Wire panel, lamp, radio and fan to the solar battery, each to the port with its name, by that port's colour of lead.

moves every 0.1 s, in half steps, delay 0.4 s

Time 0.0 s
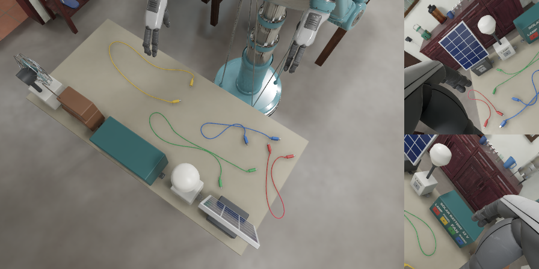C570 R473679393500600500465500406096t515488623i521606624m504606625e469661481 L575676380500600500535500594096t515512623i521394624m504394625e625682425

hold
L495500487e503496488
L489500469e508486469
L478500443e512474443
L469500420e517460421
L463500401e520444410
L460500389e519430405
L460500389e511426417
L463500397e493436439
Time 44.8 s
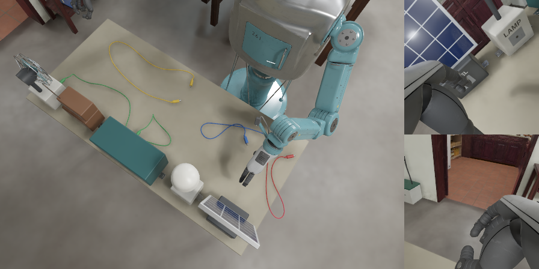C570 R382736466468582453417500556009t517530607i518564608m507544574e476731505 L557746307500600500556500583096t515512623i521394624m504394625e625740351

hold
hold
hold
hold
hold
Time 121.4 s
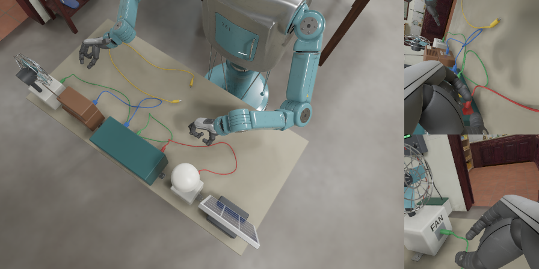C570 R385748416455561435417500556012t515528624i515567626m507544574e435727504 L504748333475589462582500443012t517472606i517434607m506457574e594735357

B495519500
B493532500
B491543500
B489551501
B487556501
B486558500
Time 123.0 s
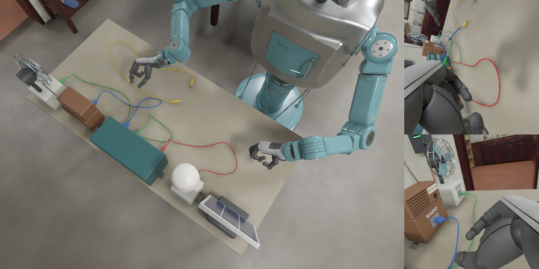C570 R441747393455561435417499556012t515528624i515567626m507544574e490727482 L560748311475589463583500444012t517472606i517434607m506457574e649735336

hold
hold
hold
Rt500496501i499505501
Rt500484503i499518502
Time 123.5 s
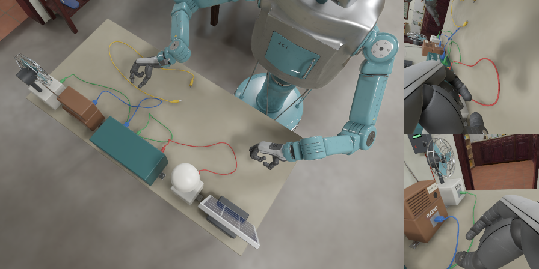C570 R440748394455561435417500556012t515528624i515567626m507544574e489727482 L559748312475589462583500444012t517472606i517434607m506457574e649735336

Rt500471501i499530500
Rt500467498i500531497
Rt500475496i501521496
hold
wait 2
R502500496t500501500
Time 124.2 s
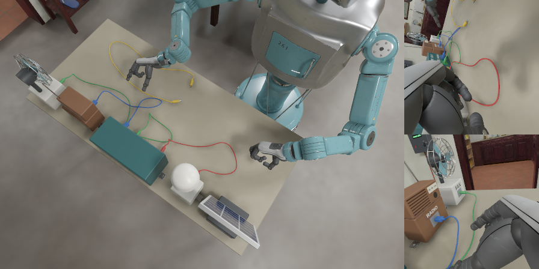C570 R440748394455561435417500556053t515502626i514596627m507544574e489727482 L560748312475589462583500444012t517472606i517434607m506457574e649735336

R510502483502500498500t500511501i500494501
R520506464504500496500t500515501i500489502
R535510442507500495500t500514497i500488501
R547512421509500495500t500512490i500487494
R557516408511500493500t501513483i500489490e517532389
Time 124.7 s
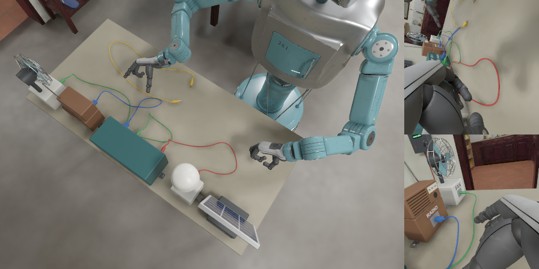C570 R440748394455561435417500556071t515489623i515605624m507544574e489727482 L560748312475589462583500444012t517472606i517434607m506457574e649735336

R562518398513500491500i501489483e521522382
R562518396513500491500t501510491i501490487e530514379
R562518396511500491500t501511497i501490493e539506382
R562518396511500491500t501510499i501490498e545498384
R562520398511500491500t501502500i501495500e549488389
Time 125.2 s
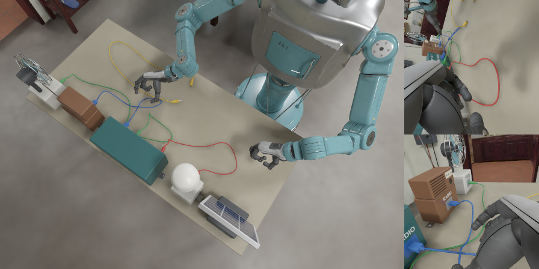C570 R450751377459568439417500556039t515511615i515585620m507544574e492735462 L560748312475589462583500444012t517472606i517434607m506457574e649735336

R557520406511500493500t500499500i501495500
R549516419509500493500
R537512440507498495500t500501500
R525508459504498496500t501504500
R512506479502500498500t500502499i500497499
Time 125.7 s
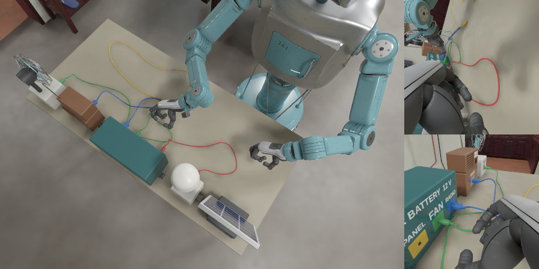C570 R467756349464578448418500557017t517525607i517570608m507544574e503736431 L560748312475589462583500444012t517472606i517434607m506457574e649735336

Rt500501500i500499500
R500500500t500501499i500498499
Rt500501500i500501500
hold
hold
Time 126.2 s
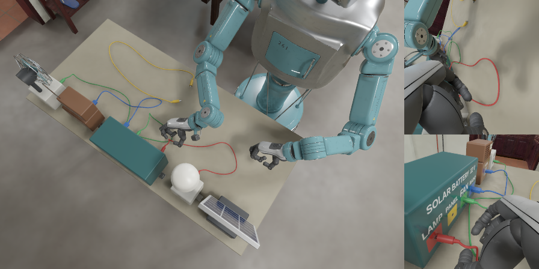C570 R476759335468582453417500556015t517526607i518567608m507544574e512732415 L560748311475589462583500444012t517472606i517434607m506457574e649735336

hold
R498502502
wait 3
R489508493t500501500
R479516488t500504499i500497499m500500499
R474520485t500501500i500499500m499500500
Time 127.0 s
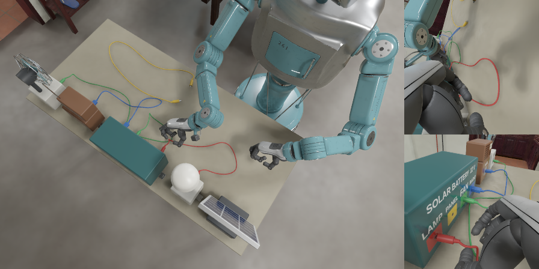C570 R476760335468582453417500556014t517527606i518567607m507544574e512732415 L560748312475589462583500444012t517472606i517434607m506457574e649735336

R475522487t500504499i500496499m500500499
R483522490t501500500i500499500m500500501
R492522495t500499501i500501501
R498514500t500498501
hold
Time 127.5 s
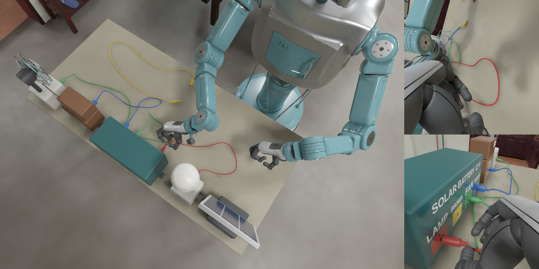C570 R471763333468582453417500556011t517529606i518565607m506544573e513730414 L560748312475589462583500444012t517472606i517434607m506457574e649735336

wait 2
Rt500505500i500495500
hold
Ri500495500
Ri500495500
Rt500501500i501495500
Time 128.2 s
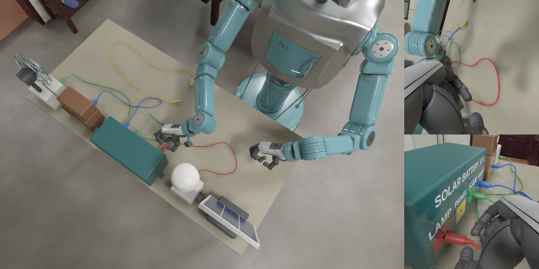C570 R470767332468582453417500556011t517528606i518566608m506544574e514730413 L560748312475589462583500444012t517472606i517434607m506457574e649735336

Rt500502500i501495500
Rt500503500i500495500
Rt500499500i500495500
Rt501501498i501498498
Rt502510494i502491494m500500497
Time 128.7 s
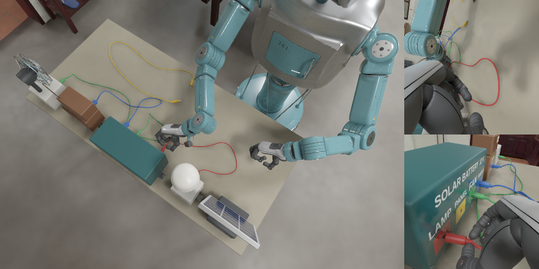C570 R470767332468582453417500556003t517533607i518558608m506544574e514730413 L560748312475589462583500444012t517472606i517434607m506457574e649735336

Rt502517491i503487491
Ri503486491m500500497
R498500500t502517490i503486491m500500497
Rt503516490i503488493m500500497
Rt502511494i501492496m500500497
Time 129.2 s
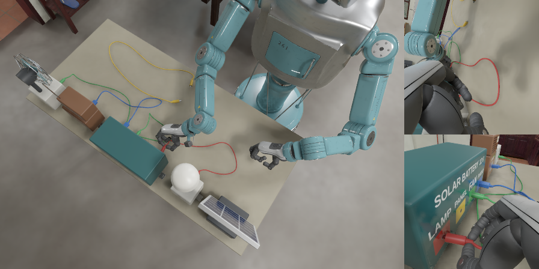C570 R470767332468582453417500556000t518534606i519554607m507544574e514730413 L560748312475589462583500444012t517472606i517434607m506457574e649735336

Rt502508496i501494498m500500497
R500500496m500500497
R501500490t502511495i500492496m500500497
R500502486t503513493i502490495m500500497
R500502482500500500500t503515492i502489493
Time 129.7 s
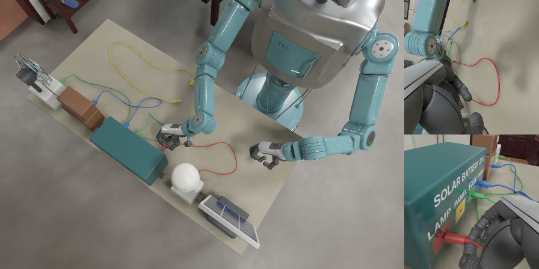C570 R470767332468582453417500557000t517536606i520551606m507544568e514730413 L560748312475589462583500444012t517472606i517434607m506457574e649735336

R500500480500502500500t503516491i502487493m500501498
R498498480t503517490i503486492
R494498479498502500500
R493498477
R494496479500502502500
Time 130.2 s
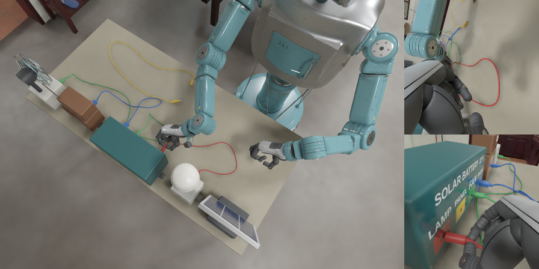C570 R470768331467582454418500558000t517537606i519551606m507544564e516729410 L560747312475589462583500444012t517472606i517434607m506457574e649735336

R491494477
R489494475498500500500
R498504498500500500500
hold
hold
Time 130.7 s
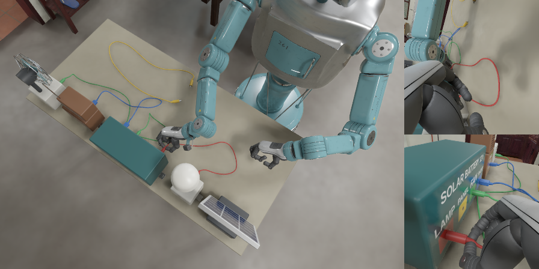C570 R470768330466582455420500560000t517537606i520551605m507545563e517727408 L560747312475589462583500444012t517472606i517434607m506457574e649735336

hold
hold
hold
R498500496
R500500498t503511494i502492496m500500502
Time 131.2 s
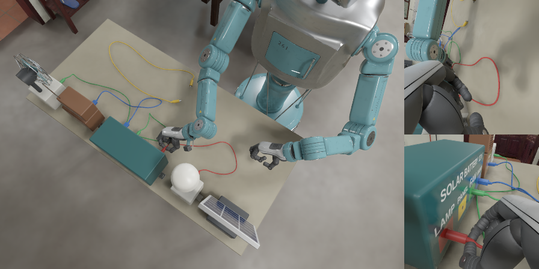C570 R470769330465582455421499561000t517537606i520551605m507545563e518727408 L560747312475589462583500444012t517472606i517434607m506457574e649735336

Rt501501499i499504500m500497504
R500500500t501493499i498514502m500499509
Rt501490501i498515502m500499506
R500502502t500490501i498512501
Rt500495501i499505500m499500504
Rt500499500i500501500
hold
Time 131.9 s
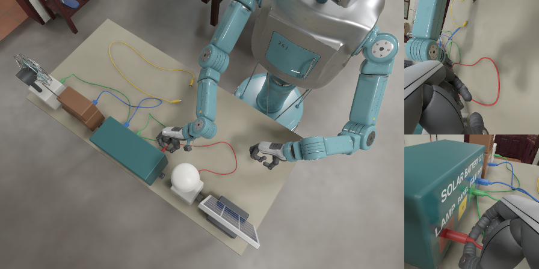C570 R470768330465582455421499561000t517535606i519556606m507543567e517728408 L560748311475589462583500444012t517472606i517434607m506457574e649735336

Ri500499500
R502500500m500501501
hold
hold
hold
R507484511
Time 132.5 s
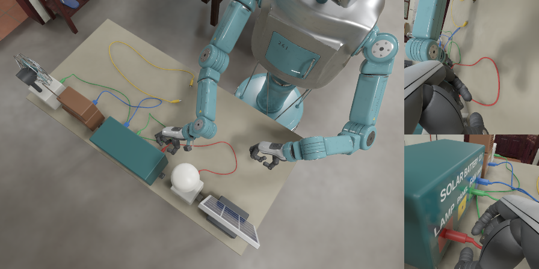C570 R470769330465582455421499561013t517527606i517567607m506543574e517728408 L560748312475589462583500444012t517472606i517434607m506457574e649735336

R516466522500498500500m501500501
R516454536500486500500
R513452546500470500500m500500499
R506462551500454498500m500500499e433528597
R500474552500444498500e429518609
R496478552500438500500
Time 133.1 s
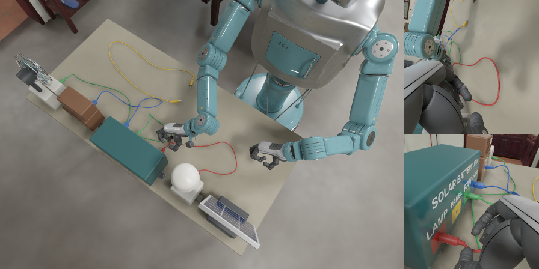C570 R473762335467582454418499557013t517527606i517567607m507544575e513732414 L560748311475589462583500444012t517472606i517434607m506457574e649735336

R494478550500436500500
R495480548500436500500
R497482546500438498500
R497486546500438498500e457458600
R495492544500438500500
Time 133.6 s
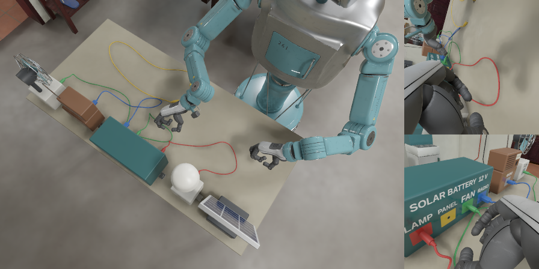C570 R474755347490582444401500517013t517527606i517567607m507544574e499736437 L559748312475589463583500444012t517472606i517434607m506457574e649735336

R493498543500438500500
R493502543500438498500
R491506541500438498500
R490512539500438498500
R490516539500438498500
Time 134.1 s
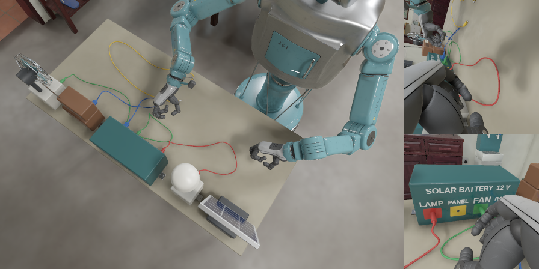C570 R474752359522583449408500460013t517527606i517567607m507544574e488728464 L560748312475589462583500444012t517472606i517434607m506457574e649735336

R492520537500438498500
R494526536500438500500
R496530534498438500500
R496532534498436500500
R498532534500436500500
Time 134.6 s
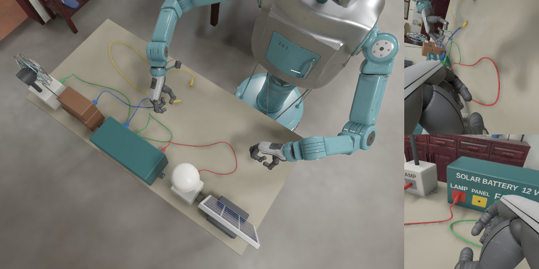C570 R473755371547583469444501417013t517527606i517567607m507544574e483718476 L560748312475589462583500444012t517472606i517434607m506457574e649735336

R498530532500442500500
R499526528500448500500
R500520522500460500500
R498514516502474500500
R499506510502486502500
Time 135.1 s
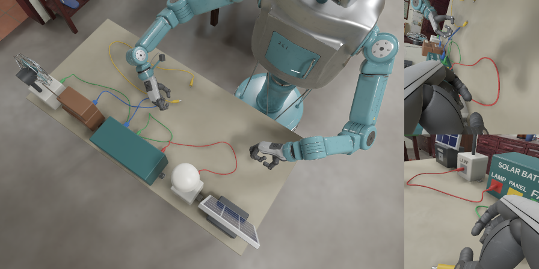C570 R473763381557582499497500400013t517527606i517567607m507544574e484721466 L560748312475589462583500444012t517472606i517434607m506457574e649735336

R500502502
hold
hold
R510512499500504500500
R522522500500506500500
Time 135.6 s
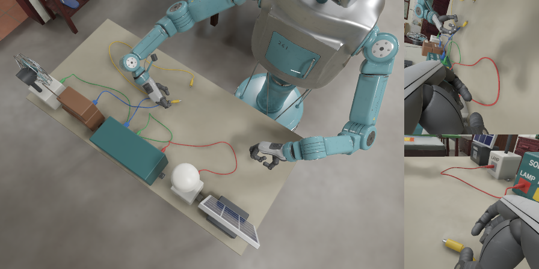C570 R472766386555582514524500403013t517527606i517567607m507544574e484721454 L560748312475589462583500444012t517472606i517434607m506457574e649735336

R526530501500506500500
R524530499500506500500t500503500i500498500
R518530498t500505500i500495500
R512524499
R506514501t500503500i500495500
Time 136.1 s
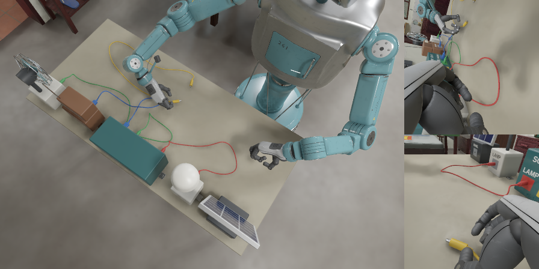C570 R475769386555582512521500402013t517527606i517567607m507544574e485723457 L560748312475589462583500444012t517472606i517434607m506457574e649735336

Ri500495500
R500504500t500501500i501495500
Rt500502500i501495500
Rt499501500i500498500
R500502500t500503498i501497498m500500499
